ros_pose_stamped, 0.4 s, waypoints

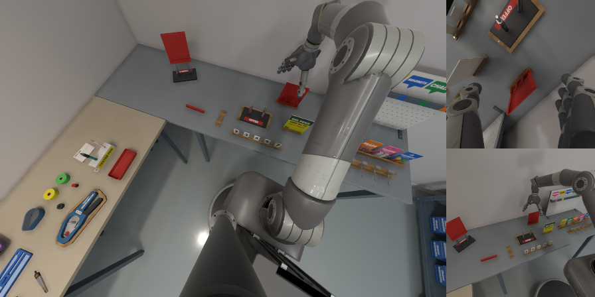R 702 177 218, 0 -1 -100, 69 73 -1, 152, tips 0 -92 176, 30 89 178, 0 90 178, -30 90 178. Base. Camera -11 185 817, 31 18 -93, 50 -87 0
pose: {position: {x: 0.7025, y: 0.1769, z: 0.2178}, orientation: {x: -0.370, y: -0.929, z: 0.003, w: 0.000}}
gripper: {position: 0.1523}
thumb: {thumb_x: 0.0000, thumb_y: -0.0923, thumb_z: 0.1759}
index: {index_x: 0.0303, index_y: 0.0889, index_z: 0.1780}
middle: {middle_x: 0.0000, middle_y: 0.0896, middle_z: 0.1778}
ring: {ring_x: -0.0303, ring_y: 0.0897, ring_z: 0.1783}
base: {forward: 0.0000, left: 0.0000, turn_left: 0.000}

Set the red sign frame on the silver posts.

pose: {position: {x: 0.7409, y: 0.1446, z: 0.2098}, orientation: {x: -0.017, y: -1.000, z: 0.003, w: 0.001}}
thumb: {thumb_x: 0.0000, thumb_y: -0.0913, thumb_z: 0.1759}
index: {index_x: 0.0303, index_y: 0.0892, index_z: 0.1779}
middle: {middle_x: 0.0000, middle_y: 0.0895, middle_z: 0.1779}
ring: {ring_x: -0.0303, ring_y: 0.0894, ring_z: 0.1777}
